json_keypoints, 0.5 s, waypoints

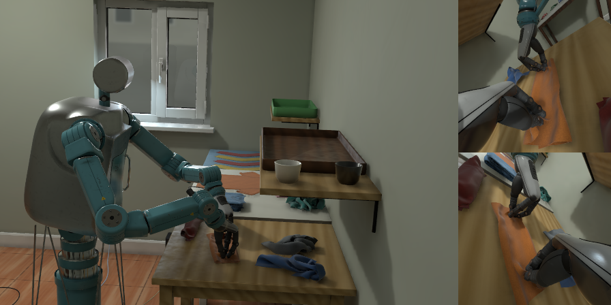R 552 -217 17, 2 3 -100, 70 72 3, 0, tips 14 36 125, 20 48 125, 4 48 125. L 534 -52 18, 5 -5 -100, -61 79 -7, 0, tips 14 -41 125, 26 -47 125, 4 -51 127. Base. Camera 613 -1930 710, -4 98 -21, 100 4 4
{"right": {"points": [549.1, -219.9, 136.9, 544.6, -223.7, 16.6, 558.6, -209.4, 17.3], "thumb": [14.2, 36.0, 125.0], "index": [20.3, 47.8, 124.7], "middle": [4.4, 47.6, 124.6]}, "left": {"points": [528.1, -45.7, 137.9, 527.4, -44.3, 17.5, 539.6, -60.0, 18.9], "thumb": [13.8, -41.3, 124.9], "index": [26.3, -47.1, 124.7], "middle": [4.4, -50.7, 126.6]}, "base": [0.0, 0.0, 0.000]}

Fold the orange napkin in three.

{"right": {"points": [547.8, -197.0, 135.7, 543.5, -200.8, 15.4, 557.6, -186.5, 16.1], "thumb": [17.8, 60.3, 115.6], "index": [19.3, 32.9, 118.2], "middle": [4.7, 41.9, 121.3]}, "left": {"points": [527.9, -22.0, 135.9, 527.3, -20.6, 15.5, 539.4, -36.5, 16.9], "thumb": [17.4, -63.8, 116.0], "index": [19.6, -35.8, 119.3], "middle": [4.6, -41.9, 122.2]}}
